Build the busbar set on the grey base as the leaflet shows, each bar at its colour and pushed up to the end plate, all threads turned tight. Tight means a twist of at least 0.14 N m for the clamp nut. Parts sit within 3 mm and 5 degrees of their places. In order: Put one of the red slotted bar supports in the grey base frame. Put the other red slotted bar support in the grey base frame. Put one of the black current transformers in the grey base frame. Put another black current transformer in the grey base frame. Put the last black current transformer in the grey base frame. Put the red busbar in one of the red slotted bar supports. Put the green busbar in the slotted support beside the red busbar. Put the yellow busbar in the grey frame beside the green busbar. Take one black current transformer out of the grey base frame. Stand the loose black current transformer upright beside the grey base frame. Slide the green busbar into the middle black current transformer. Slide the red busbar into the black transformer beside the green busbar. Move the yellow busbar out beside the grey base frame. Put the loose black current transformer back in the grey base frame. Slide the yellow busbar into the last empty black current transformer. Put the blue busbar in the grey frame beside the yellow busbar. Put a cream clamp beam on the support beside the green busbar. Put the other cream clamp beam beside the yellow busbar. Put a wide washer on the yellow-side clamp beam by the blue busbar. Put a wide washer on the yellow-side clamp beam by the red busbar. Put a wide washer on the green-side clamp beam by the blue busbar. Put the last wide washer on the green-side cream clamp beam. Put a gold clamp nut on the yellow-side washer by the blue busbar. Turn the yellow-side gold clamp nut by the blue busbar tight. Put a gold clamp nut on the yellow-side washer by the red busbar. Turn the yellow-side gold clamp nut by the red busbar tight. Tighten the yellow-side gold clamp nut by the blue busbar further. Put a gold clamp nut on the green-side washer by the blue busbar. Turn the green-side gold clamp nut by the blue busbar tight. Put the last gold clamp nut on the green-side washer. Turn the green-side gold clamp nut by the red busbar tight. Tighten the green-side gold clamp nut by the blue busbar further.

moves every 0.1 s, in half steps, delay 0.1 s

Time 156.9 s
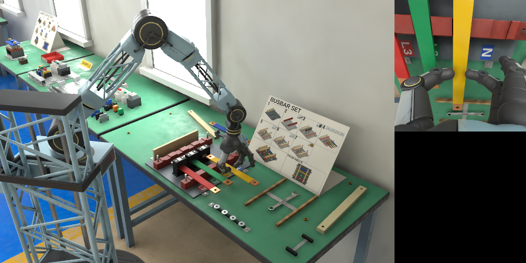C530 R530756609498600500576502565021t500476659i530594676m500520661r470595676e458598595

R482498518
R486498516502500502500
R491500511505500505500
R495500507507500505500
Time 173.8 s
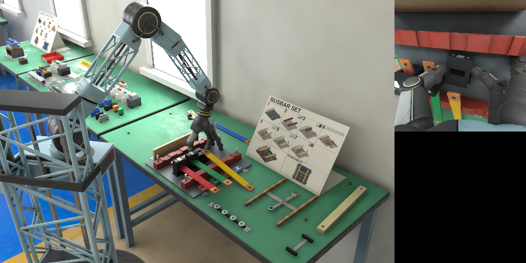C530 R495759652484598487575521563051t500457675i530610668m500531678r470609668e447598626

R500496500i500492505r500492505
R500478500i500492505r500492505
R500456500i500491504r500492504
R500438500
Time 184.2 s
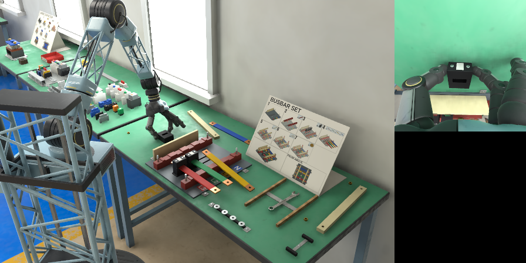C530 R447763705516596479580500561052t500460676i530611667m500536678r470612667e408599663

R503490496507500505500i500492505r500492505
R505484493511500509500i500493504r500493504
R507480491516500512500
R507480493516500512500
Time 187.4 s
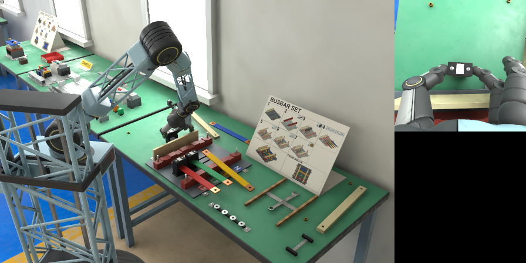C530 R461752686465582545579500561052t500461676i530601673m500536678r470601673e467607582

Rt500503500m500496499
Rt500501500m500499500
Rt500499500m500501500
hold
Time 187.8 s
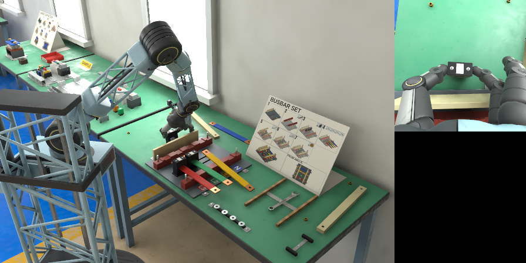C530 R461752686465582545580500561053t500460676i530601673m500536678r470601673e467607582

Rt500499500m500501500
Rt500499500m500502500
Rt500495500i500502499m500505500r500502499
Rt500490500i500512493m500509500r500512493
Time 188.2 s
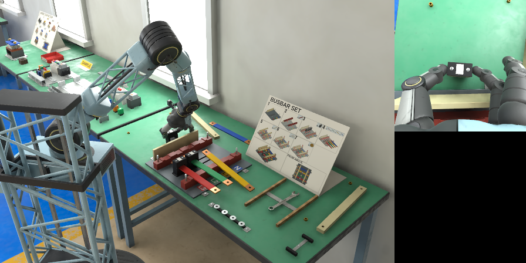C530 R461752686465582545580500561055t500459676i530601673m500537678r470601673e467607582

Rt500490500i500516490m500510500r500517489
Rt500494500i500516489r500517488
Ri500512491r500512491
Ri500508493r500507494
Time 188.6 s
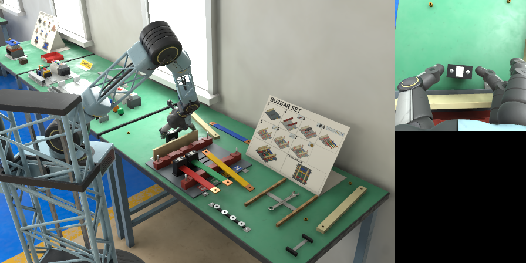C530 R461752686465582545580500561074t500450676i530615665m500547679r470616663e467607582

Ri500505496r500504497
Ri500503497r500502498
Rr500501499
hold
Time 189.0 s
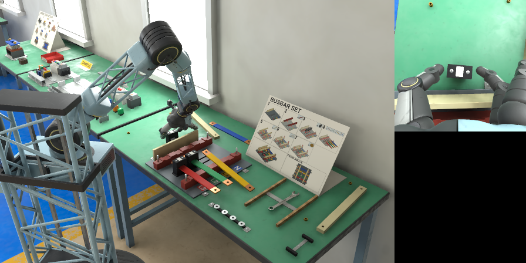C530 R461752686465582545580500561075t500449676i530625657m500548678r470625657e467607582

Ri500505496
R500490500i500505496
R500470500r500503497e486486486
R500456500e478476483
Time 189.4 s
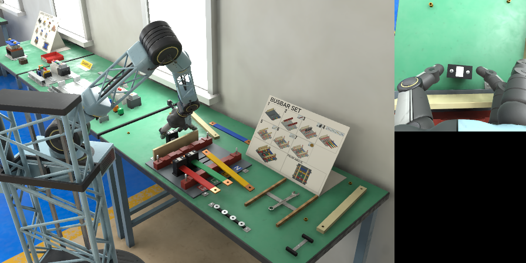C530 R461751686465582545580500561075t500449676i530624658m500548678r470620661e466606581

R498454500e472472487
R498466502r500503497e479478493
R500484500e491490495
Rr500503497e499498496
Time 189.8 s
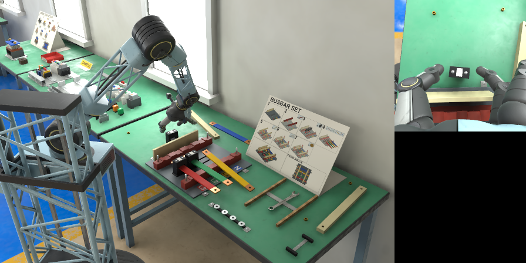C530 R461742686466582545580500561075t500449676i530625657m500548678r470619662e461601579

Rr500503497
Rr500503497
Rt500498500i500498501m500502500r500502498
Rt500487503i500490507m500513502r500496502
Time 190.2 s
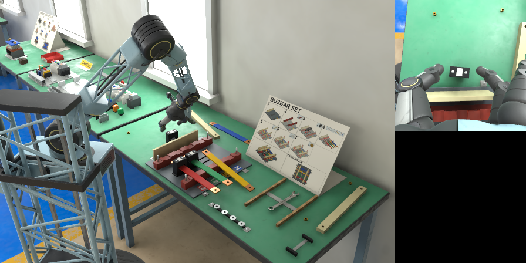C530 R461742686466582545580500561076t500449676i530625657m500548678r470616664e461601579

Rt500477504i500479515m500522503r500492506
Rt500466501i500474516m500534500r500485509
Rt500472498i500476514m500530497r500481509
Rr500485506
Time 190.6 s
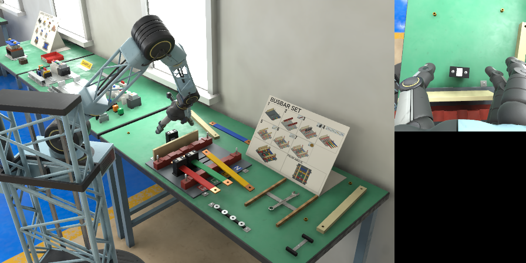C530 R461742686465582545580500561132t500422680i530601673m500578681r470602674e462602579

Rt500490497m500508498
Rt500493497
Rt500496498
R507494491500500498500t500501499i500496500m500496500r500497500
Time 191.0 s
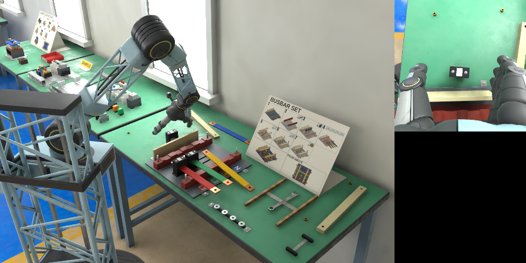C530 R461742686465582545580500561152t500409676i530591678m500591678r470590678e462602579

R519488475496500497500t500506500i500493500m500492500r500493500
R533480455491498493500t500509500i500490500m500490500r500491500
R547476439489496491500t500510500i500490500m500490500r500490500
R553478429489496489500t500510500i500490500m500490500r500490500
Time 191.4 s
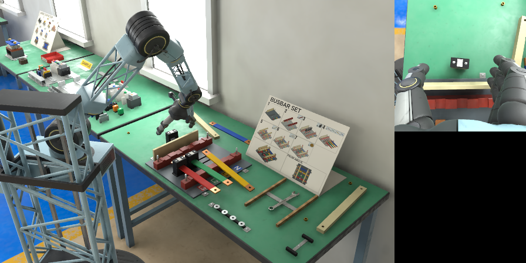C530 R468739677469586540579500562138t500417676i530580679m500579678r470580678e455596577

R556484420489496489500t500508500i500490500m500490500r500490500
R556490416489498491500t500507500i500490500m500490500r500490500
R555494414489498493500t500506500i500490500m500489500r500489500
R557500412491498493500t500506500i500490500m500489500r500489500
